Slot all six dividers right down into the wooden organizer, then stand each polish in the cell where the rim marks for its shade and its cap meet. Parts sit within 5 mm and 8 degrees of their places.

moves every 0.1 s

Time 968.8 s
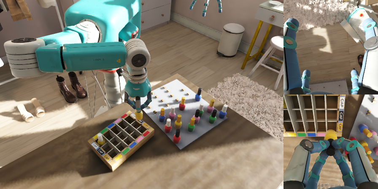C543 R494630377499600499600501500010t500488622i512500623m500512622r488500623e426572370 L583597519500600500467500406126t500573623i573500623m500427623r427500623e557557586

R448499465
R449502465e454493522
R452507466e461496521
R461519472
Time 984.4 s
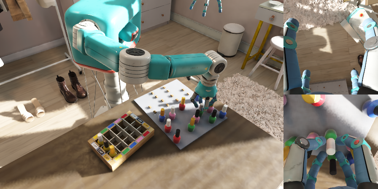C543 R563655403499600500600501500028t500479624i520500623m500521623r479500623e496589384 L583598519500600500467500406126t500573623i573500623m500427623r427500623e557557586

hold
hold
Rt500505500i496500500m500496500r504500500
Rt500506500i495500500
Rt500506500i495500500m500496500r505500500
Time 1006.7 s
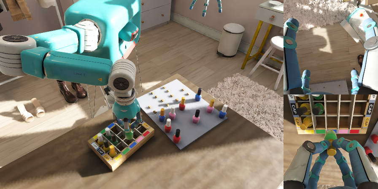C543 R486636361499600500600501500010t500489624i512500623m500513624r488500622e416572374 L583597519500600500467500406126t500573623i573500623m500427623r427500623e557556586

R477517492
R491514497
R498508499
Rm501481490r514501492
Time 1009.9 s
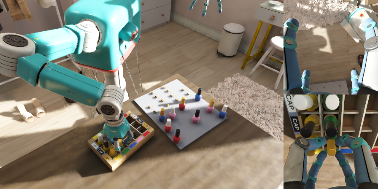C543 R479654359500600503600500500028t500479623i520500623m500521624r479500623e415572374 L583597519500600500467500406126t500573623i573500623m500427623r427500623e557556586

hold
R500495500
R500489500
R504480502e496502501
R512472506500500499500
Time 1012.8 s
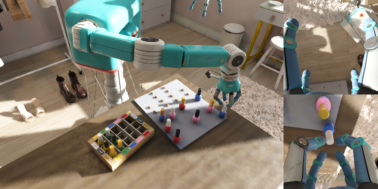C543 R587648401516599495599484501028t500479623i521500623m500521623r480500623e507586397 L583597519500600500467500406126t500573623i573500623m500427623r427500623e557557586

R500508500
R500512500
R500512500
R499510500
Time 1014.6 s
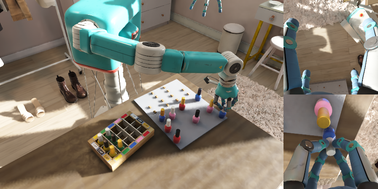C543 R587656401516599495599484501013t500486623i512500624m500513623r486500624e508590397 L583598519500600500467500406126t500573623i573500623m500427623r427500623e557557586

Rt500513492i480500487m500478487r522500487
R499496500t500515491i478500485m500478485r523500485
R499490501t500514492i479500486m500479486
R498479501m500479487
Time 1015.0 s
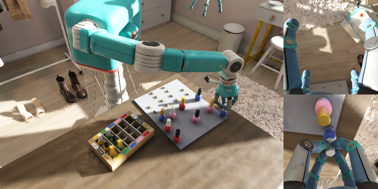C543 R587653401516599495599484501010t500487622i511500622m500511622r488500623e507590397 L583598519500600500467500406126t500573623i573500623m500427623r427500623e557557586

R495467500e495480497
R485459497e487473488
R470456493500500501500e473471476
R454464490e462473467
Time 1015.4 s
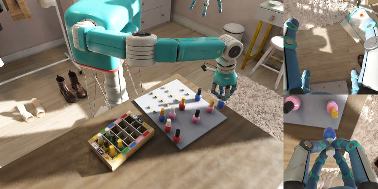C543 R578637399516599495599484501010t500488622i511500622m500511622r488500623e501579391 L583598519500600500467500406126t500573623i573500623m500427623r427500623e557557586

R444476488e453478463
R439490487501500501500e449485465
R438496486501500502500
R437499486
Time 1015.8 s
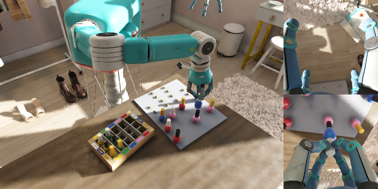C543 R552632394514599495599486501010t500488622i511500622m500511622r488500623e479572377 L583598519500600500467500406126t500573623i573500623m500427623r427500623e557557586

R437499486
R437499486500500502500
R437499486
R438499486
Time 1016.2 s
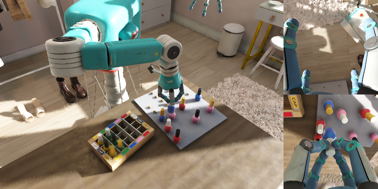C543 R525632388513599495599487501010t500488622i511500622m500511622r488500623e453571369 L583598519500600500467500406126t500573623i573500623m500427623r427500623e557557586

R438499486501500501500
R437498486501500502500
R437498487
R438500487
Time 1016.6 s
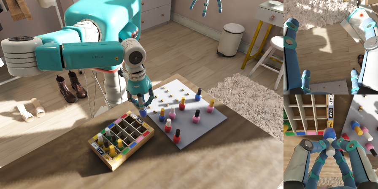C543 R497632383512599496599488501010t500488622i511500622m500511622r488500623e424571371 L583597519500600500467500406126t500573623i573500623m500427623r427500623e557557586

R438501486500500502500e435506523
R443508487e443509525
R455519490501500501500e457508523
R470523493
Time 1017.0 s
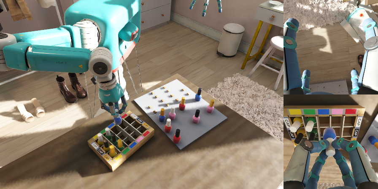C543 R475638379510599497599490501010t500488622i511500622m500511622r488500623e400574382 L583597519500600500467500406126t500573623i573500623m500427623r427500623e557556586

R485520496500500501500
R496513499
hold
hold
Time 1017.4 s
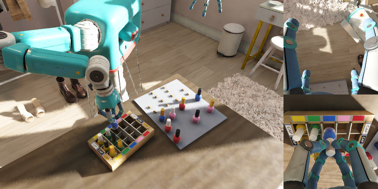C543 R473643378510599497600490501010t500488622i511500622m500511622r488500623e398574384 L583598519500600500467501406126t500573623i573500623m500427623r427500623e557557586

R499498500
hold
R500500500
R500502501499500500500
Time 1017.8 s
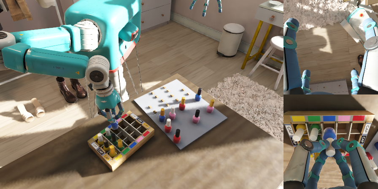C543 R473643378510599497600490501010t500488622i511500622m500511622r488500623e398574384 L583597519500600500467500406126t500573623i573500623m500427623r427500623e557556586

R500504501498500499500
R500506501
R499510500
R499513500
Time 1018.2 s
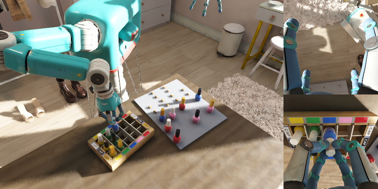C543 R473648379510599495599490501010t500488622i511500622m500511622r488500623e398574383 L583597519500600500467500406126t500573623i573500623m500427623r427500623e557556586

R500514500
R500514500
R499512500
R499509501
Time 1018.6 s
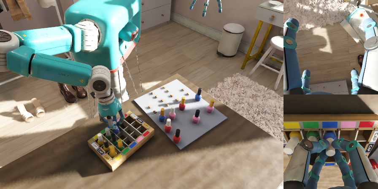C543 R473654378510599495599490501010t500488622i511500622m500511622r488500623e401573382 L583597519500600500467500406126t500573623i573500623m500427623r427500623e557557586

R499506501
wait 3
Rt500507496i489500494m500489494r512500494
Rt500499500i499500500m500499500r501500500
Rt500498500i501500500m500501500r499500500
Rt500497500i502500500m500503500r497500500
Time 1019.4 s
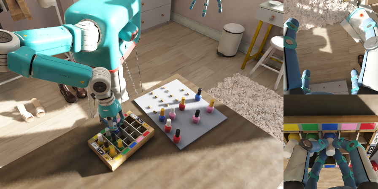C543 R473655379511599495599490501014t500485623i513500623m500513623r486500623e401573381 L583597519500600500467500406126t500573623i573500623m500427623r427500623e557556586

Rt500497499i503500499m500503499r497500499
Rt500495500i507500500m500507500r494500500
Ri507500500
Rt500497501
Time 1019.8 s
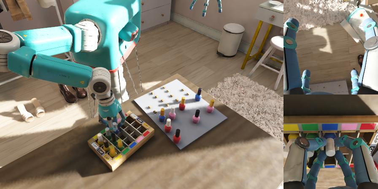C543 R473655379511599495599490501024t500481622i519500623m500519623r481500623e401573381 L583597519500600500467500406126t500573623i573500623m500427623r427500623e557557586

hold
hold
R500496500t500499500
R499490500
R501480501e492503504
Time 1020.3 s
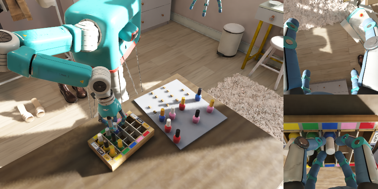C543 R473653378510599495599490501027t500479623i521500623m500520623r480500623e401573382 L583597519500600500467501406126t500573623i573500623m500427623r427500623e557557586

R504471503e493505503
R516471510
R535481520500500501500
R549491527501500502500
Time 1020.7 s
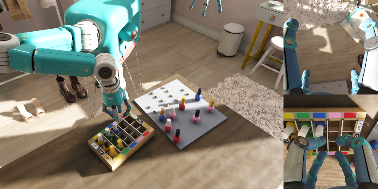C543 R481643383510599495599490501027t500479623i521500623m500520623r480500623e406573378 L582597519501600500467501406126t500573623i573500623m500427623r427500623e557557586

R554496529501500502500
R552498530501500502500
R552498531501500502500
R554498531e573496496
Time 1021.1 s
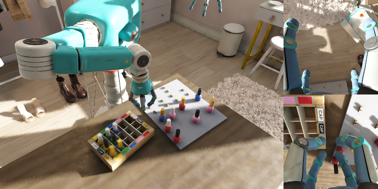C543 R505642395506600496600494501027t500479623i521500623m500520623r480500623e437572368 L583597519500600500467501406126t500573623i573500623m500427623r427500623e557557586

R553499530501500501500
R553499530501500502500
R553499530
R553499530501500501500
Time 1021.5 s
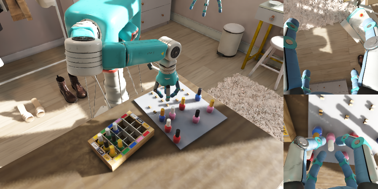C543 R528642407504600497600496501027t500479623i521500623m500520623r480500623e467572372 L583598519500600500467501406126t500573623i573500623m500427623r427500623e557556586

R553499531501500501500
R552499530501500501500e554503530
R552499530501500502500
R549502528
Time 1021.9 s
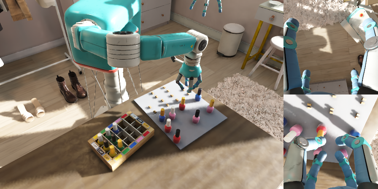C543 R552643419500600499600500500027t500479623i521500623m500520623r480500623e492574384 L583597519500600500467501406126t500573623i573500623m500427623r427500623e557556586

R543507525500500501500
R530510517
R516512509
R505509503
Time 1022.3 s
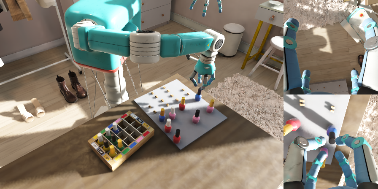C543 R566647427499600499600501501027t500479623i521500623m500520623r480500623e504579395 L583598519500600500467500406126t500573623i573500623m500427623r427500623e557556586

hold
hold
R499499500
hold
R499501500
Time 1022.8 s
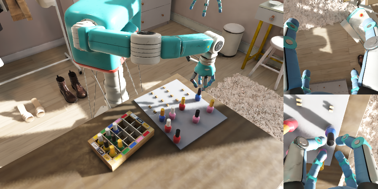C543 R567649427499600499600501500027t500479623i521500623m500520623r480500623e505580395 L583597519500600500467500406126t500573623i573500623m500427623r427500623e557556586

R499505501
R499509501
R499511500
R499510500501500500500
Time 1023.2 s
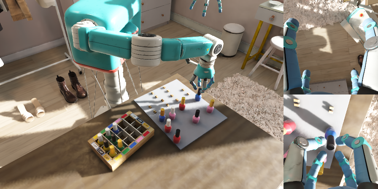C543 R567652427499600499600501500027t500479623i521500623m500520623r480500623e505582395 L583598519500600500467500406126t500573623i573500623m500427623r427500623e557556586

R499508500
R499505500500500500500
hold
hold
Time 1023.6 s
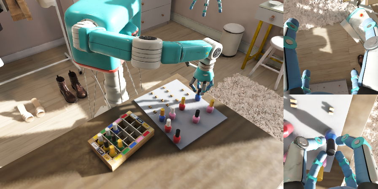C543 R566655427499600500600501500027t500479623i521500623m500520623r480500623e505584395 L583598519500600500467500406126t500573623i573500623m500427623r427500623e557556586

hold
Rt500504500i496500500m500496500r506500499
Rr506500499
Rt500504500m500495500r505500500
Rt500504500i496500500m500495500r504500500
Rt500504500i496500500m500495500r504500500
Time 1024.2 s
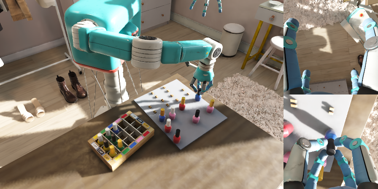C543 R566655427499600500600501500018t500484623i517500623m500516623r485500623e505584395 L583598519500600500467500406126t500573623i573500623m500427623r427500623e557556586

Rt500504500i496500500m500495500r505500500
Rt500504500i496500500m500495500r505500500
Rt500499500i498500500m500499500r500500499
Rt500505497i492500496m500491495r508500495
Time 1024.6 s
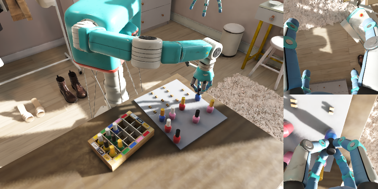C543 R566655427499600500600501500014t500486623i514500624m500513624r487500624e505584395 L583597519500600500467500406126t500573623i573500623m500427623r427500623e557556586

Rt500511493i484500490m500483489r517500489
Rt500516491i478500486m500477485r523500486
Rm500479486r521500487
R499495501t500512494i483500490m500483490r518500490
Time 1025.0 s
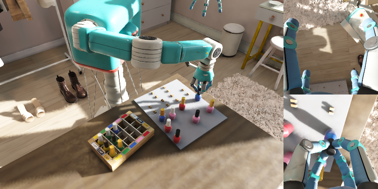C543 R566655427499600500600501500010t500488622i513500622m500511622r489500622e505584395 L583598519500600500467500406126t500573623i573500623m500427623r427500623e557556586

R499490501r517500490
R498479500m500482489e497486500
R496467498
R487459492
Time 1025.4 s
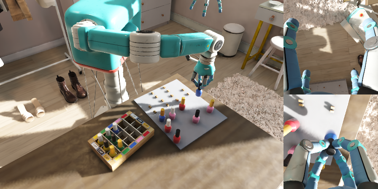C543 R565645427499600500600501501010t500487622i513500622m500511622r489500622e504579394 L583598519500600500467500406126t500573623i573500623m500427623r427500623e557557586

R474456483
R461464474
R452477468t500513493i482500489r518500489
R448490465t500513492i481500488m500480488r519500488e449489467
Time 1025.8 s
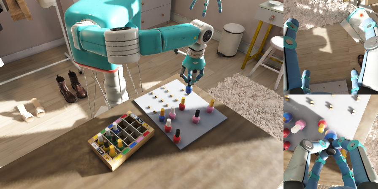C543 R548633415500600500600500500010t500488622i513500622m500511622r489500622e488571383 L583598519500600500467500406126t500573623i573500623m500427623r427500623e557557586

R447496464t500514492i480500488m500479487r520500487
R447498465
R446499465
R446498464t500512493i483499490m500482489r517499490
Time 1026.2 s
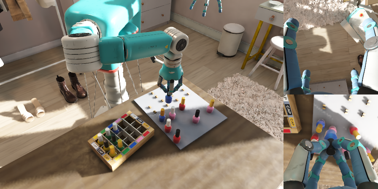C543 R524632400500600500600500501010t500488622i513500622m500511622r489500622e463569371 L583598519500600500467500406126t500573623i573500623m500427623r427500623e557557586

R446498464
R447499465
R447499465i483499490r517499490
R446499464
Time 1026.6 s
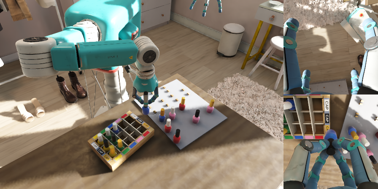C543 R501632385500600500600500501010t500488622i513500622m500511622r489500622e435571369 L583598519500600500467500406126t500573623i573500623m500427623r427500623e557557586

R447501464
R452508468
R460519474
R473523482e477504509
